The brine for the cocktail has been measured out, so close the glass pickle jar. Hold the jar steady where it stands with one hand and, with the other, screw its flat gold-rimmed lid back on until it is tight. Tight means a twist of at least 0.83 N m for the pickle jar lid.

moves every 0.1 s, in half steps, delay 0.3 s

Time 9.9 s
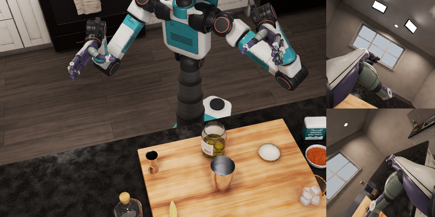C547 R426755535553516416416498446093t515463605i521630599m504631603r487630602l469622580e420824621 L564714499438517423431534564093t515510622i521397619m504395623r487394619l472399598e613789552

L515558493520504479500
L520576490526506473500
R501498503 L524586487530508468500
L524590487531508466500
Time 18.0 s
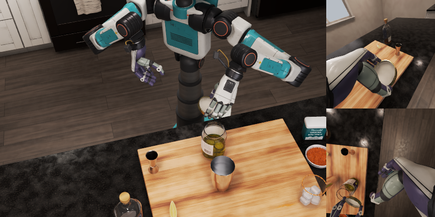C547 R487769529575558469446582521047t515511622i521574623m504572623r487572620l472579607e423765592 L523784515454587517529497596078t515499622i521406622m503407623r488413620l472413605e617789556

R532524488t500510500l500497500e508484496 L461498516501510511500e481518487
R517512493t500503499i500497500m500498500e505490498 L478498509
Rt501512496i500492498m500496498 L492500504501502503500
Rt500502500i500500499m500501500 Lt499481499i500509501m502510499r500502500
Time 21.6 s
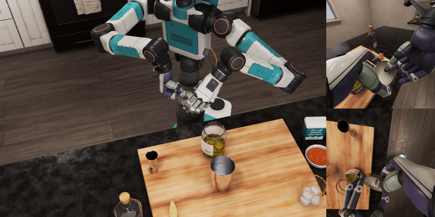C547 R506783522578554469450584521000t515542621i520554621m504554623r487554620l472552607e431762588 L512784519447582522538499593078t516499622i521405622m504406623r487413620l472413605e612792552

Ll500499500
Lt500501500i500499500m500499500r500499500
Lt500501500i500499500m500499500r500498500l500498499
Rt504533479i500480491 Lt500503500i500497499m500497500r500496500l500497499
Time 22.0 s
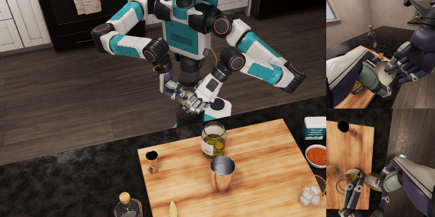C547 R506783522578554469450584521000t516542621i520555621m505554623r488553620l472552606e431762588 L512784519447582522538499593081t516500622i521404621m504405623r487412619l472413605e612792552

Lt500508499i500494498m500494500r500492500l500493497
Lt500510500i500493498m500491500r500485500l500488495
Lt500507500r500486500
Ll500493496
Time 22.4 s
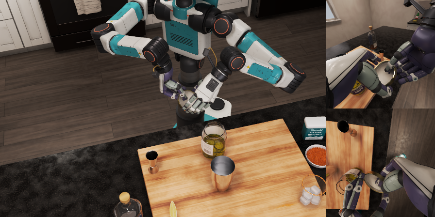C547 R506783522578554469450584521000t516543621i520556621m505553622r488551619l472552606e431762588 L512784519447582522538499593087t516503622i521401621m504402623r487408620l472409604e612792552

Ri500478490r500498499
hold
L502498501
L502496501
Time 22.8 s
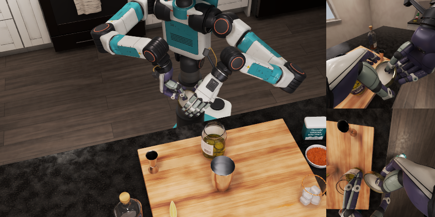C547 R506783522578554469450584521000t516543621i520556621m505553622r488551619l472552606e431762588 L512784519447582522538500593093t516511622i522396619m504395623r487394620l472398598e612792552

L504494499
L507490498
L512480496
R500498500497500501500 L517470493
R500498500485490506500 L522466493
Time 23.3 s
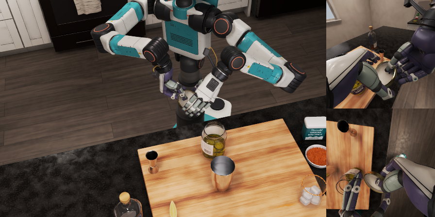C547 R506783522578554469450584521000t516543621i520555621m505553622r488551619l472552606e431762588 L513783519447582522538499593093t516511622i522396619m504395623r487394620l472398598e612792552

R499500502468478512500 L522468493
R499500502446462522500t503532480m499489494r500499500 L516474495
R499498502428450530500 L510480497
R499498502421444534500 L504490499
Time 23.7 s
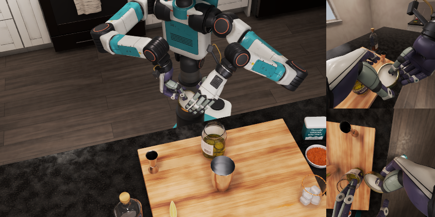C547 R506783521578554469446584511000t516543621i520555621m505553622r488551619l472552606e429762589 L517777517447582522538500593093t516511622i522396619m504395623r487394620l472398598e613788552

R501498503419444533500m502491495r500498499e447518537
R502500501419444531500
R499500502419442531500
R499500502419442531500e454544541 L500500500
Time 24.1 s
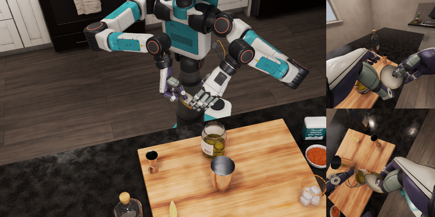C547 R506783521577555468439552440000t516543621i520556621m502553622r487551619l472552606e418764596 L519774516447582522538499593093t516511622i522396619m504395623r487394620l472398598e614787552

R500498500417444531500
R500500500417444531500e465540539
R498500499419444531500
R498498499419444531500
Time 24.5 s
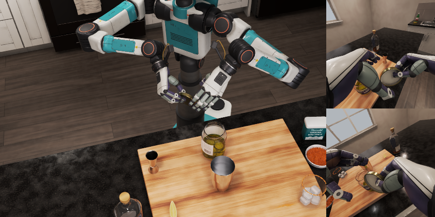C547 R506783522578555469464498407000t516543621i520556621m503553622r487551619l472552606e409774605 L518774516447582522538499593093t516511622i522396619m504395623r487394620l472398598e614787552

R498500499419444531500
R498500499422444530500
R498500499427448528500t502532481i499477490m501490495r501499500
R498500499442458522500
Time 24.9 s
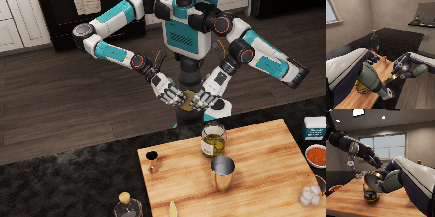C547 R506783522577555468512438422000t516543621i520556621m503553622r487551619l472552606e405776609 L518774516447582522538500593093t516511622i522396619m504395623r487394620l472398598e614787552

R500498500458470517500e517504482
R500498500478484509500t503533480i498480491r500497499
R500498500493494502500
hold
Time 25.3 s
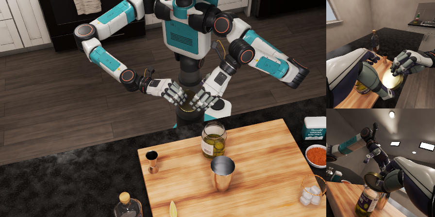C547 R506784522578555468547417471000t516542622i522554621m503553622r488552620l472552606e408776605 L518774516447582522538500593093t516511622i522396619m504395623r487394620l472398598e614787552

hold
hold
hold
hold
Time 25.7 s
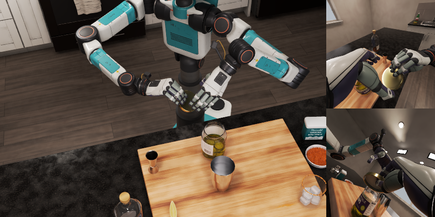C547 R506783522578554469550416479000t516542622i521555621m502553622r487552620l472552606e409776605 L518774516447582522538499593093t516511622i522396619m504395623r487394620l472398598e614787552

R502498501
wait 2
R499498502
hold
L496504501501502498500
L489512502505504498500
L482522502508506494500
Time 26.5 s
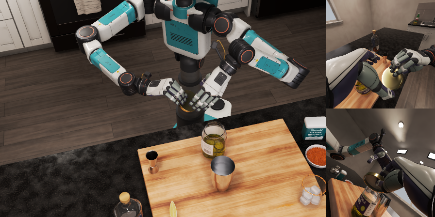C547 R506783522578554469550416479000t516542622i521555621m502553622r487552620l472552606e409776605 L518774516447582522538499593093t516511622i522396619m504395623r487394620l472398598e614787552

Rt502532480i498479490 L475532504511508491500
L472534507509508493500
L476532509506504496500
L484526509503502499500
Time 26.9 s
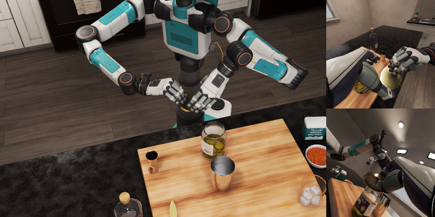C547 R506783522578554469550416479000t516542622i521555621m502553622r487552620l472552606e409776605 L516778517451583528541494591093t516511622i522396619m504395623r487394620l472398598e610788549

Ri497480491 L490520509
L494512506
hold
L499500502
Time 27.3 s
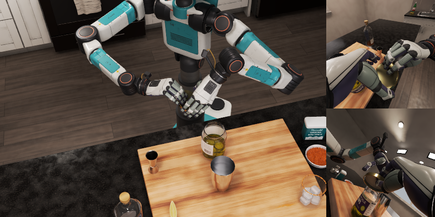C547 R506783522578554469550416479000t516542622i522554621m502553622r487552620l472552606e409776605 L511784519454583533544489589093t516511622i522396619m504395623r487394620l472398598e608790548

hold
Ri498478490
Lt499496500i500503501m500504500r500504500l500502501
Lt499494500i500504501m500505500r500505500l500503502
Lm500505500
Lt500496500i500502501m500505500r500504499
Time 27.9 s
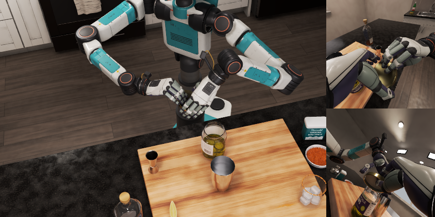C547 R506783522578554469550416479000t515542622i521555621m502553622r487552620l472552606e409776605 L510786519454583532544489589093t516511622i522396619m504395623r487394620l472398598e608791548

Lt500496500m500505500r500504500l500503501
Lt500496500m500505500r500505500l500503502
Lt500501500i500502501m500505500r500505500l500502501
Li500504501m500505500r500505500l500499500
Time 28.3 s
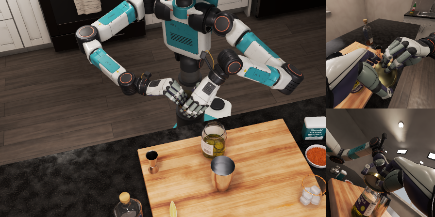C547 R506783522578554469550416479000t515542622i521555621m502553622r487552620l472552606e409776605 L511786519454583532544489589089t515504622i521400620m504401623r487400619l472401600e608791548

Rt501532481m502489495 Li500504501m500505500r500505500l500501501
Li500504501m500505500r500505500l500503502
Lm501500500r500505500
Lr500505500l500504502
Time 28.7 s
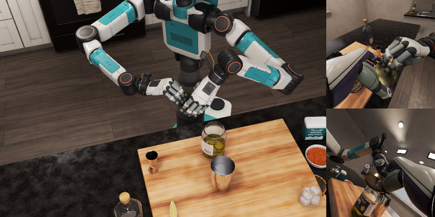C547 R506783522578554469550416479000t515542622i521555621m502553622r487552620l472552606e409776605 L511786519454583532544489589085t515505622i521403621m504407623r487407619l472403601e608791548

Li500503501m500499500r500505500l500504502
Lr500505500l500504502
Rm503489494r500498499 Li500499500r500499500
Lt500491501i500503500m500503500r500497500
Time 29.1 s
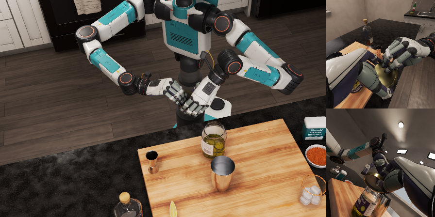C547 R506783522578554469550416479000t515542622i521555621m501553622r487552620l472552606e409776605 L511786519454583532544489589084t515505622i521406622m504407623r487413619l472408603e608791548

Lt501482501i499507501m500506500
Lt501475501i499512502m500508500r500498500
Lt501478500
Rt501532481i499477489m504488493r501499500 Lt501476499i500515502m500512500r500502500l500502501
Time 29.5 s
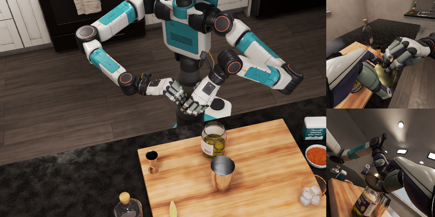C547 R506783522578554469550416479000t515542622i521555621m501553622r487552619l472552606e409776605 L511786519454583532544489589081t515503622i521407622m504407623r487413619l472411604e608791548

Lr500503500l500503501
Lm501511499
Lt502475499
Rt500517492i500488496m502494497
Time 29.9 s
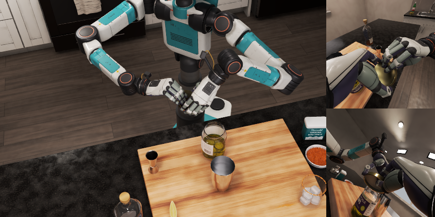C547 R506783522578554469550416479000t515542622i520554621m501552622r487551620l472552606e409776605 L511786519454583532544489589078t515502622i522408622m503409623r487414620l472413605e608791548

Rt501500500i501500500m499500500r499500500
R497500501t500499500i500501500m500501500r500501500l500501500
hold
Rt499500499i499501500m500501499r500502500l500502500
Rt499500499i500501500m500501499r500502500
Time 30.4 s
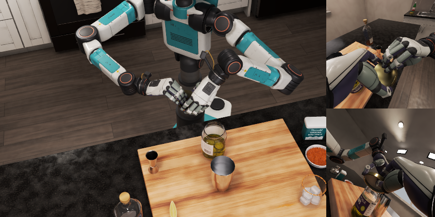C547 R506783522578554469550416479000t515540622i521555621m501553622r487551620l472552606e409776605 L511786519454583532544489589078t515501622i522408622m504409623r487414620l472414605e608791548

R502498501t499496499i500505501m499506500r500504500l500505501
Rt499491500i500510502m500508501r500507500l500511501
Rt500488500i501512501m501509501r500510500l501510501
Rt500488500i501513500m502509500r500511500l500512501
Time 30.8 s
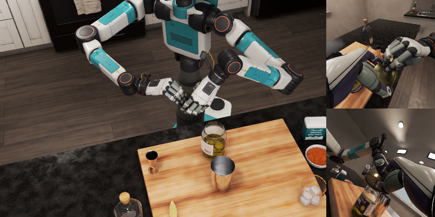C547 R506783522578554469550416479002t515539622i520557622m501555622r487554620l472554606e409776605 L511786519454583532544489589078t515501622i522408622m504409623r487415620l472414605e608791548

Rt501489500i501512500m502512500r501511500l499513500
Rt500489500i500511499m502513500r500513500l500514499
Rt500489500i500510499m501513500r500511500l501511499
Rt500489500i500511499m501512500r500512500l501509498
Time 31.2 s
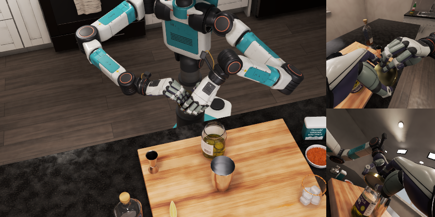C547 R506783522578554469550416479026t515527622i521571624m502566622r487565620l472567608e409776605 L511786519454583532544489589078t515501622i522408622m504409623r487415620l472414605e608791548

Rt500488500i500510500m500512500r500514500l501509498
Rt500488500i500511499m500512500r500515500l500508498
Rt500488500i500511498m500512500r500514500l500508497 Lt500475499i498513501
Rt500489500i500511497m500511500r500510500l500508497
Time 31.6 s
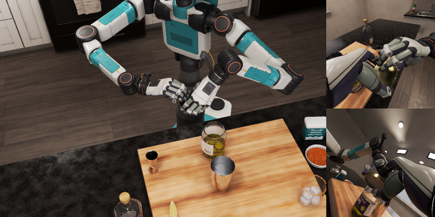C547 R506783522578554469550416479054t515514622i521584623m504582623r488579620l473581607e409776605 L511786519454583532544489589078t515501622i522408622m504409623r487415620l472414605e608791548

Rt500489500i500510497m500511500r500510500l499511495
Rt500488500i500510496m500511500r500511500l500508496
Rt500488498i500512494m500511498r500512497l499511494
Rt500488496i500511494m500511496r500512495l500509494
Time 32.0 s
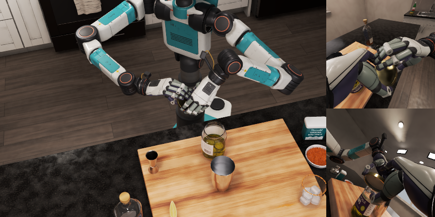C547 R506783522578554469550416479082t515500622i521598621m504596623r487596620l473591603e409776605 L511786519454583532544489589078t515501623i521407622m504409623r487415620l472414605e608791548

Rm500509496r500507496l499510494
Ri500502497r500505497
Rt499498499i500499500r500503498
Rr500501499l500501499
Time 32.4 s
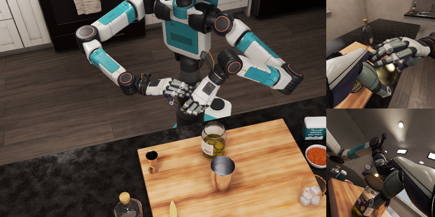C547 R506783522578554469550416479093t515485619i521611615m504610620r487611617l472604596e409776605 L511786519454583532544489589078t515501623i521407622m504409623r487415620l472414605e608791548

R499500502t500499500r500500499 Lt499476499i499515502
R497500501
Rt501500500
R497498503
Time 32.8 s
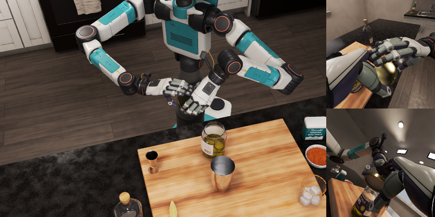C547 R506783522578554469550416479093t514482618i521611614m504613619r487614615l471609593e409776605 L511786519454583532544489589078t515501623i521407622m504409623r487415620l472414605e608791548

R494498504
R494498504
R490492505
R478484509
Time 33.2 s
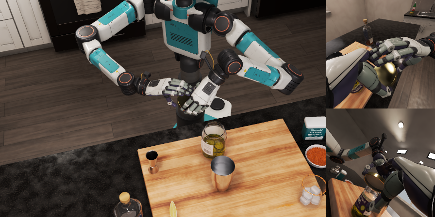C547 R505783522578554469550416479093t515482618i521611615m504613619r487613615l471609593e408776605 L511786519454583532544489589078t514501622i521408622m504409623r487414620l472414605e608791548

R467478510506502496500
R459478507516506491500
R470490496526508486500
R491510482534510480500
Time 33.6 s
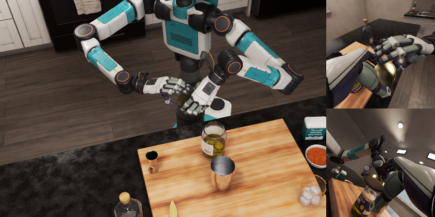C547 R501781523578554469550416478093t515482618i521611615m504613619r487613615l471609593e405774608 L511786519454583532544489589078t514501623i521408622m504409623r487414620l472414605e608791548

R508522471539512480500 L503500497501496498500
R513526469539514480500 L510498491500486494500
R512526470539514480500 L515496486500474487500
R512526472538514477500 L519496481501466484500
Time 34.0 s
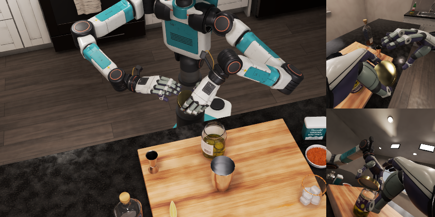C547 R497781521583551475537418457093t515482618i521611615m504613619r487613615l471609593e405775609 L511786519454583532543489589078t514501623i521408622m504409623r487414620l472414605e608790548

R512524472538514477500 L521494476502462482500
R512526472539514480500 L524496474503460480500
R512526472539514480500 L523496476501460479500e474482476
R514526473537512479500 L520494477500460481500e479470480
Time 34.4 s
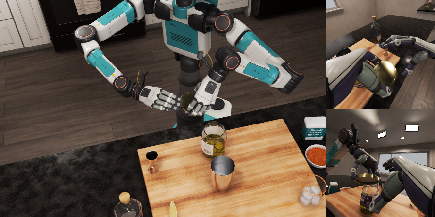C547 R500786515588543480518430431093t515482618i521611615m504613619r487613615l471609593e408780606 L514785515457587524522485596078t514501623i521408622m504409623r487414620l472414605e606787545

R512524472537512479500 L523494476500460481500e481464481
R512526470539514480500 L523496476501460479500t502476499i499514502e479464480
R514532471538514481500 L521496476503462480500e477468480
R520532473534512482500 L519496477502464482500e484456486
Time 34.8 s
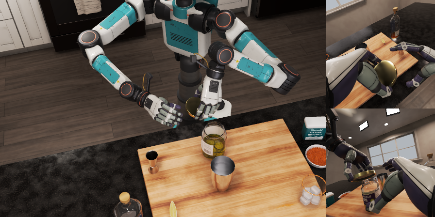C547 R503792508593532483499455411093t515482618i521611615m504613619r487613615l471609593e412783603 L520784508466593511485483597078t514501623i521408622m504409623r487414620l472414605e601781541

R526540475532512481500 L518498479500466483500e494438494
R531544477527510484500 L518500479500466483500e499426497
R532550479524510487500e522526491 L520506477501464484500e494426500
R530542481520508490500e534534486 L521512476502462482500e487428500
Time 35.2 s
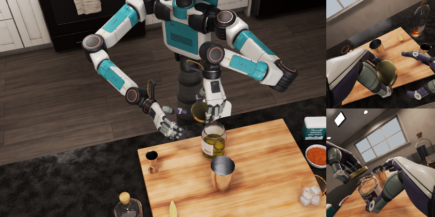C547 R506798502595524482487479403093t515482618i521611615m504613618r487613615l471609593e417787599 L524784503476597505460485590078t515501623i521408622m504409623r487414620l472414605e598770538

R529536484518508489500e534534488 L521518476502462482500e479432499
R517518493e519520494 L520520477500464481500e476444496
R503506499503502499500 L517522481501470484500t500476499e474460495
R502500501 L513518486500476487500e480470497
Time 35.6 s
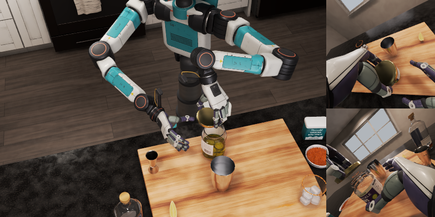C547 R514809497596518480480499402093t515482618i521611615m504613618r487613615l471609593e424795596 L529787497490599501432492573078t515501623i521408622m504409623r487414620l472414605e595755537

L514514490499482491500e484478499
L508506494499490496500
hold
R496498501
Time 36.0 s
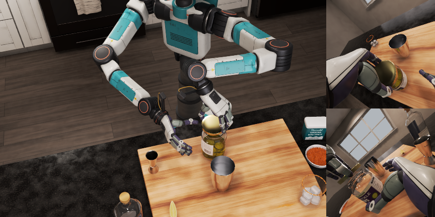C547 R514810497596517479479500402093t515482618i521611615m504613618r487613615l471609593e425796596 L533791493499600500419499559078t515501623i521408622m504409623r487414620l472414605e590748537

hold
hold
R503498503
L502498507
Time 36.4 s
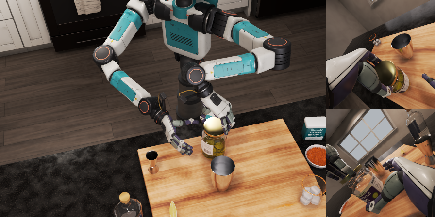C547 R514810497596517479479500402093t515482618i521611615m504613618r487613615l471609593e425796596 L534791493500600500418500557078t515501623i521408622m504409623r487414620l472414605e589747536

R500498500500498500500 L501500504
hold
R499500497500500500500 L499500497t499476499
hold
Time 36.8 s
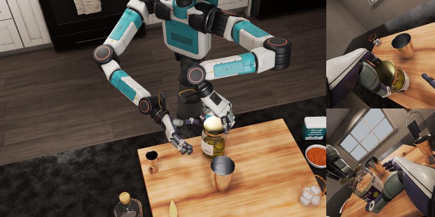C547 R514809497596517480479500402093t515482618i521611615m504613618r487613615l471609593e425795596 L534791494500600500418500557078t515501623i521408622m504409623r487414620l472414605e590747537

hold
R516502495t500504502i500496502m500496502r500498502l500497502
R537506492t500505502i500498501m500498501r500496503 L499500502e499492502
R550508490t500516504i500493502m500495501l500497502 L500500500e497486503
